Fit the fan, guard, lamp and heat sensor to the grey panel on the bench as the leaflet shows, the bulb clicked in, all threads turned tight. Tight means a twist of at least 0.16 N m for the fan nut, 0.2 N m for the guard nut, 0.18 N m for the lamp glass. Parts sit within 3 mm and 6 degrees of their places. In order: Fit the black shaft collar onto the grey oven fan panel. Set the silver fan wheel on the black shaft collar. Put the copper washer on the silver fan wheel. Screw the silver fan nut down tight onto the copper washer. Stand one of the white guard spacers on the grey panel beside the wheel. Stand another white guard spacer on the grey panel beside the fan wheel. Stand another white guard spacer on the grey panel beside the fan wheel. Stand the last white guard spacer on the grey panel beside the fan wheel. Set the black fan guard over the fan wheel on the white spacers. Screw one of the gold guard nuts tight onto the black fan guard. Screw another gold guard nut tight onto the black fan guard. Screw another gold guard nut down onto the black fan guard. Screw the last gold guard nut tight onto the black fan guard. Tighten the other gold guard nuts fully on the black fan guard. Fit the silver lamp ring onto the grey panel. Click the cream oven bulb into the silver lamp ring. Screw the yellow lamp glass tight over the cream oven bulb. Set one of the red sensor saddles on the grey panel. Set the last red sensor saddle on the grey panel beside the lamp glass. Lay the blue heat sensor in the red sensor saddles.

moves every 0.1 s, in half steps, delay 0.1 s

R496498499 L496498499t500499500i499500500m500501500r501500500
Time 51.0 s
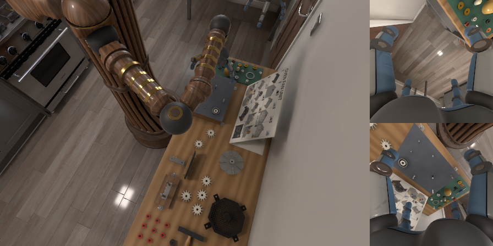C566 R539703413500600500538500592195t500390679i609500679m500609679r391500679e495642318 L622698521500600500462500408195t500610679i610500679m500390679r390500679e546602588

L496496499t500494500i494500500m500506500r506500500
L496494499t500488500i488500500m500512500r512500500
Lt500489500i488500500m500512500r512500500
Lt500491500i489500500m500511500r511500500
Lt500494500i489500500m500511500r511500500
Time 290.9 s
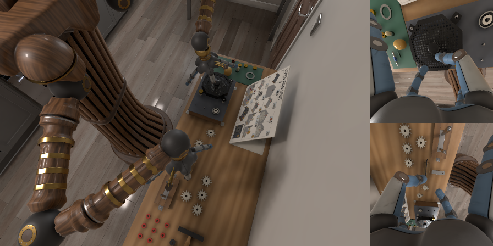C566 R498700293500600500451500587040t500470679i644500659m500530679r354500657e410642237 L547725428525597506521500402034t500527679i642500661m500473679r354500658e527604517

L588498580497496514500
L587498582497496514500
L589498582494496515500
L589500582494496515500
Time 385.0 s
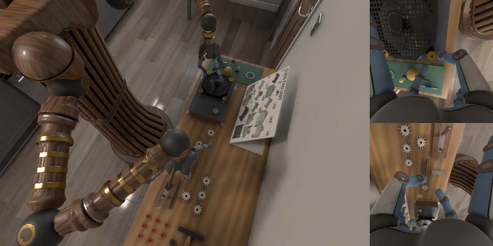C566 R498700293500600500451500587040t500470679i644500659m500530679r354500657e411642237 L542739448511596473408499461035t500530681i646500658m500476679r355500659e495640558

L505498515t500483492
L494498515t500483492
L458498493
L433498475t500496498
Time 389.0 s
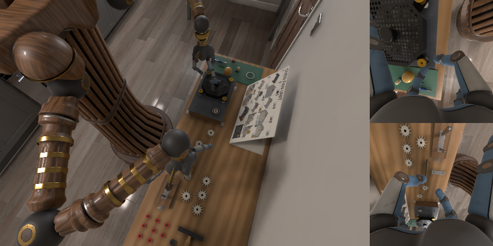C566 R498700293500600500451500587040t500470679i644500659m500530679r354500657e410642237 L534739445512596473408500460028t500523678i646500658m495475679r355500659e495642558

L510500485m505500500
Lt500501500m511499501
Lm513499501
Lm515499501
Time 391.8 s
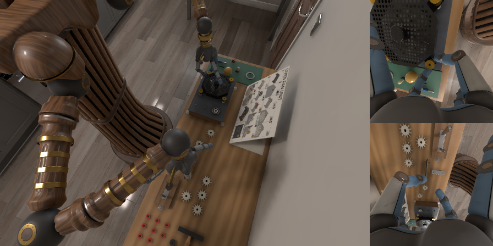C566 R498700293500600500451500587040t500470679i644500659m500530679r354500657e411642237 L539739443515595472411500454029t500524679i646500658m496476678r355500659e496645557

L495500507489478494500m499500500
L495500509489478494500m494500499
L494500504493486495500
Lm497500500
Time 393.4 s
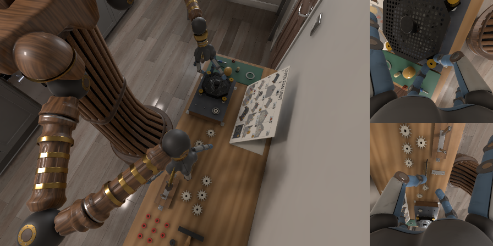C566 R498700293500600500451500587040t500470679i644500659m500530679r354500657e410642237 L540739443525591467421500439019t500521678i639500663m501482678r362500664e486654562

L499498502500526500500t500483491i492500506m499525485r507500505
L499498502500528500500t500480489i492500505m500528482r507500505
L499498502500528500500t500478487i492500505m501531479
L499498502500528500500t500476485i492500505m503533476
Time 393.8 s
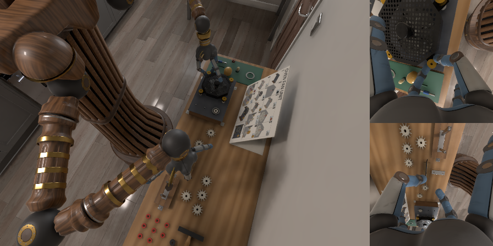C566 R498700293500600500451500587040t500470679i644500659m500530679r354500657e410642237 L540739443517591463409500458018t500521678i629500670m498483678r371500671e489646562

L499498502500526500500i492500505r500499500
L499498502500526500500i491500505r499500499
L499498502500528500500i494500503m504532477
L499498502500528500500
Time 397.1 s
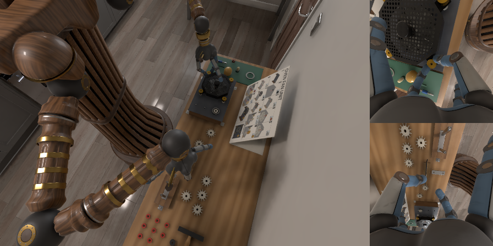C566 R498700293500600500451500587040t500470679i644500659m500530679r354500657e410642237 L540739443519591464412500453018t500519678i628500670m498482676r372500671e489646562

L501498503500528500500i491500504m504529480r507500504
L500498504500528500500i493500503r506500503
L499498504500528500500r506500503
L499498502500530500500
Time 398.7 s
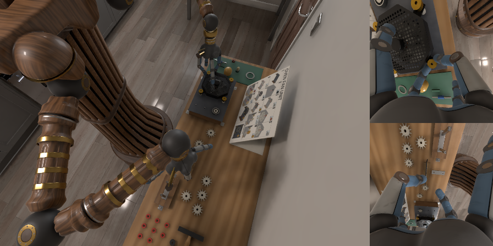C566 R498700293500600500451500587040t500470679i644500659m500530679r354500657e410642237 L540739443506591460401500485021t500522679i616500677m496482676r384500677e494636559

L495500502500452500500t500501499
L493500502500452500500
L494498500500452500500
L494498500501454498500t500498501i530500480m504498503r470500481
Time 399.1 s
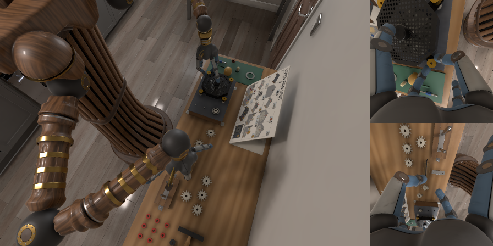C566 R498700293500600500451500587040t500470679i644500659m500530679r354500657e410642237 L540739443519591464412500452024t500523678i616500677m496480676r384500677e489645562

L496498499501472498500t500496501m504500503
Lt500501500m504501502r475500483
Li510500492m502505500
Lm501506499
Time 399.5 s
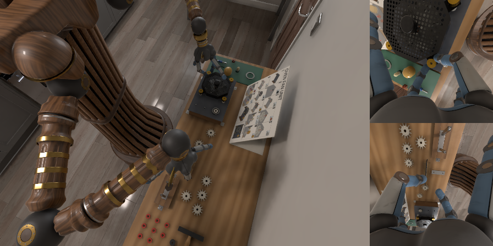C566 R498700293500600500451500587040t500470679i644500659m500530679r354500657e410642237 L539739443526591468422500437024t500522680i643500660m499479679r357500660e488650561

Lm500506500
Lt500491496i498500502m500513493r501500501
Lt500483492i494500505m500523485r505500505
Lt500480489i492500506m500527480r510500508
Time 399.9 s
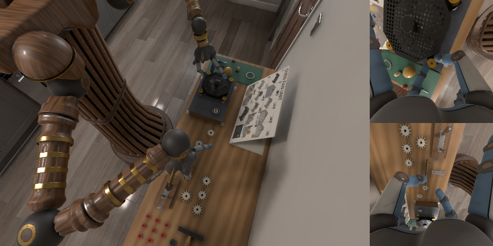C566 R498700293500600500451500587040t500470679i644500659m500530679r354500657e410642237 L540739443526591468422500438020t500523678i645500658m500483679r355500658e489649561

L497498501500510500500t500483491i492500506m500525483
L499498502500522500500t500483490i492500506m499526482r508500506
L499498502500528500500t500481489i492500505m499529480r508500506
L499498502500528500500t500479487i492500505m501532477r508500505e512470496
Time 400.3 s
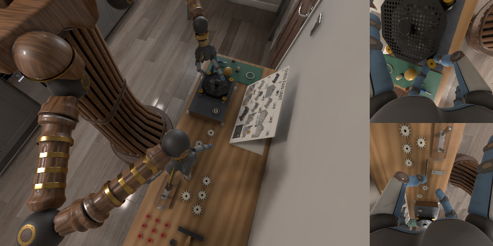C566 R498700293500600500451500587040t500470679i644500659m500530679r354500657e410642237 L540739443522591466415500447018t500521678i636500665m499483678r365500666e489646561

L499498502500526500500t500478486i492500505m502533476r508500505
L497498501500526500500i493500504m504532476r507500504
L497498503499528502500t500477486i494500504m505532477r508500504
L497498503499528502500i494500504r507500504
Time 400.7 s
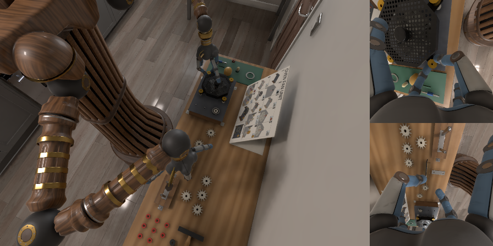C566 R498700293500600500451500587040t500470679i644500659m500530679r354500657e410642237 L540739443515591462406501465017t500521678i626500671m496484677r374500672e492640561

L497498501500528500500
L497498501500528500500i493500504m508531478r505500502
L497498503500528500500t499477485i493500504m510531478r503500501
L497500503500526500500
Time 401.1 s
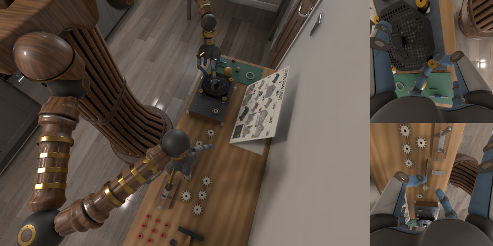C566 R498700293500600500451500587040t500470679i644500659m500530679r354500657e410642237 L540739443506591459401501487017t500521678i619500676m493485677r382500676e496633558

L497500503499516502500t499477485m512530479r502500501
hold
L497500503500502500500t499477485m514530479
Lt499476485
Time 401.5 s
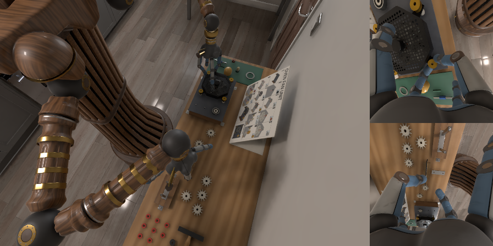C566 R498700293500600500451500587040t500470679i644500659m500530679r354500657e410642237 L540739443503591459400500494017t500521678i616500677m493485676r384500677e497632558

Lt498476485m515529480
Lt499482489m508524485
L495498502500496500500t500494497m504508496
L495498502500488500500t500501500m500499500
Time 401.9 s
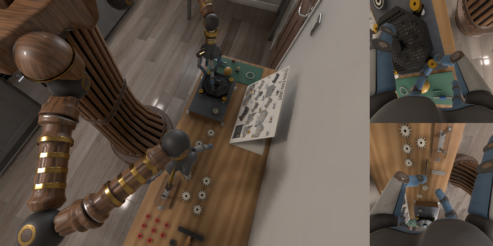C566 R498700293500600500451500587040t500470679i644500659m500530679r354500657e410642237 L540739443504591459400501492017t500521678i616500677m493484677r384500677e496632558

L494500504500484500500t500501500
L495500502500486500500t500502500m500499500
L497500501500492500500t500502499m500499499
L497500501m500499499
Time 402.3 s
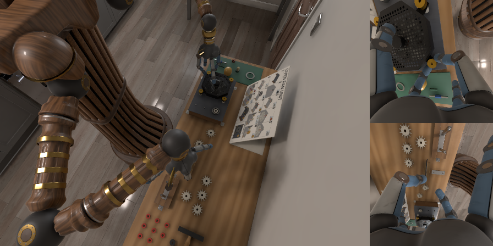C566 R498700293500600500451500587040t500470679i644500659m500530679r354500657e410642237 L540739443508591459402500482023t500524678i616500677m493482677r384500677e495633559

Lt500500499
Lt500498500
L498494499t500501500i504500498m500496500r496500498
L498474499t500503501i517500491m503493501r484500491
L500452496504498501500i517500490m505493502r480500488
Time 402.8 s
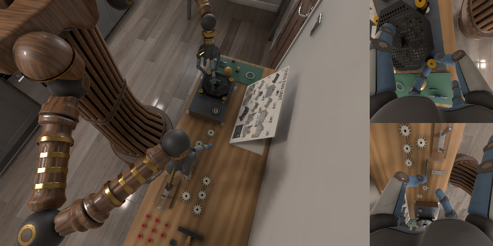C566 R498700293500600500451500587040t500470679i644500659m500530679r354500657e410642237 L540739443508591459402500482024t500524677i616500677m493480677r384500677e495633559

L508436479514492503500i517500490m505495502r481500488
L514432458523484507500t500501501i513500490r486500490
L524448436531480509500i513500490m502498501r490500492e600482409
L532472420533478510500i505500496r492500494e610544394
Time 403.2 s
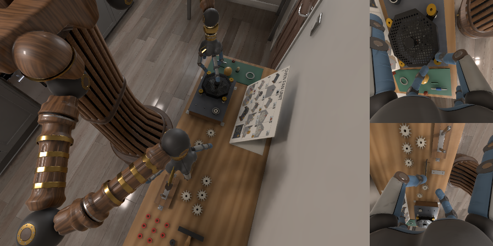C566 R498700293500600500451500587040t500470679i644500659m500530679r354500657e411642237 L542725437507596472403500474034t500527679i638500665m499474678r361500663e509622547

L533490416533478510500i509500492e610552377
L532498420530480511500i505500496r497500498e602518359
L530500419530480511500e590498350
L531496416530480511500
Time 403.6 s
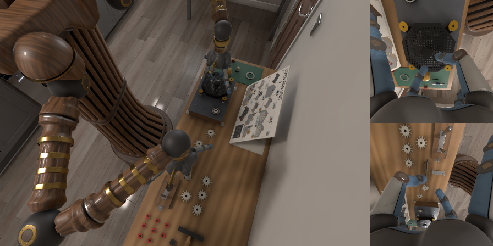C566 R498700293500600500451500587040t500470679i644500659m500530679r354500657e410642237 L550724420501600496409499459035t500527679i645500659m499473679r354500658e530627518

L531498416529480515500
L533500416529480515500
L532512425527480514500
L525528439524482515500
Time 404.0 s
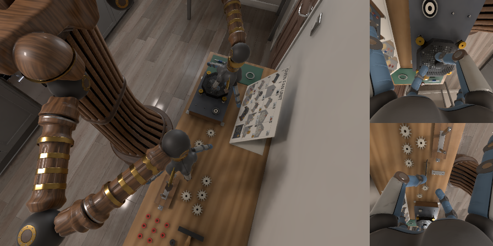C566 R498700292500600500451500587040t500470679i644500659m500530679r354500657e410642237 L557723402488598517417499445035t500527679i646500658m500473679r354500658e542628484

L515540465517486511500
L507542486509492505500
L500530500
L497512503
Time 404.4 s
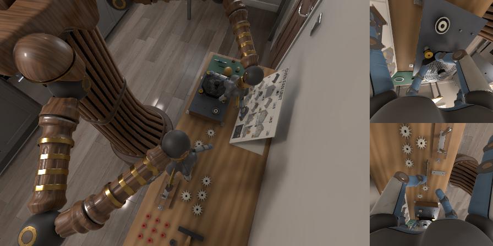C566 R498700292500600500451500587040t500470679i644500659m500530679r354500657e410642237 L560732395478594527422499437035t500527679i646500658m500473679r354500658e543635471

hold
L499498502500500500500
hold
hold
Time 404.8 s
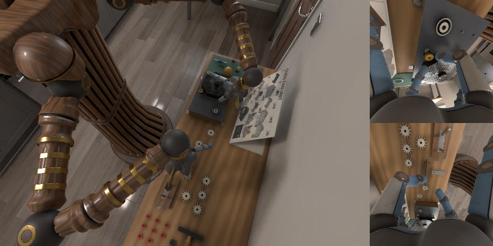C566 R498700293500600500451500587040t500470679i644500659m500530679r354500657e410642237 L560732395478594527422500437035t500527679i646500658m500473679r354500658e543635471

hold
hold
hold
L499498504
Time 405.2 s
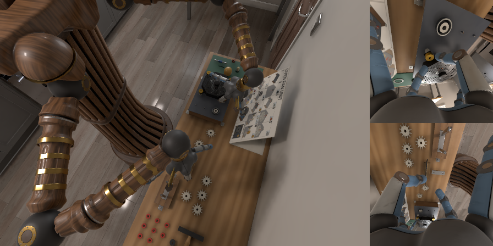C566 R498700292500600500451500587040t500470679i644500659m500530679r354500657e410642237 L560733395478594527422500437035t500527679i646500658m500473679r354500658e543635471

hold
hold
L497512503
L496526505499500497500
L496528505
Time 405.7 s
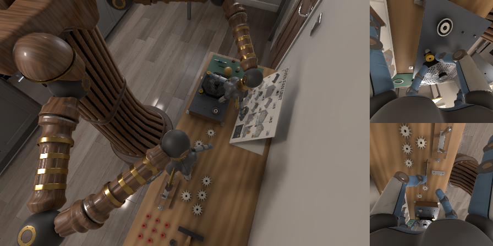C566 R498700292500600500451500587040t500470679i644500659m500530679r354500657e410642237 L560735395478594527422500437035t500527679i646500658m500473679r354500658e543636471

L499520504
L499512502
L497506501
L497502501
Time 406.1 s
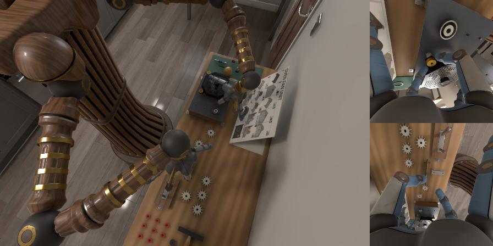C566 R498700292500600500451500587040t500470679i644500659m500530679r354500657e410642237 L560739396479594527422500437035t500527679i646500658m500473679r354500658e543638471

hold
Lt500497500m500503500
Lt500495500m500505500
Lt500495500
Lt500495500m500506500
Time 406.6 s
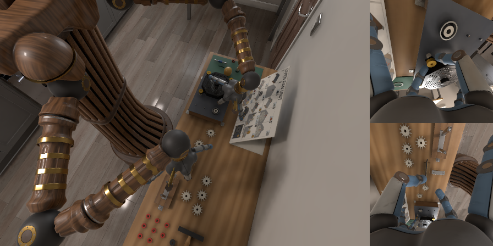C566 R498700292500600500451500587040t500470679i644500659m500530679r354500657e410642237 L560739395479594526422500437029t500524679i646500658m500475679r354500658e543638471

Lt500495500m500506500
Lt500495500m500506500
Lt500499499m500502499
L499500504t500490494i497500502m500515491r502500502
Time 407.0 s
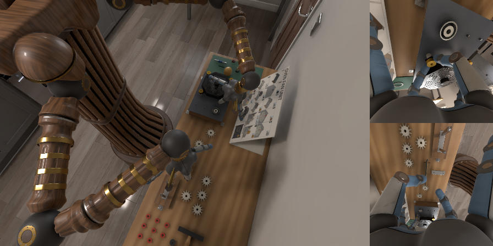C566 R498700292500600500451500587040t500470679i644500659m500530679r354500657e410642237 L560739395479594526422500437021t500520680i646500658m500479680r354500658e543638471

Lt500481488i494500505m500528482r505500505
Lt500474483i492500506m500536474r509500508
L499498504500502500500i492500506r509500507
L497498501504512501500i492500506m500534476r508500506
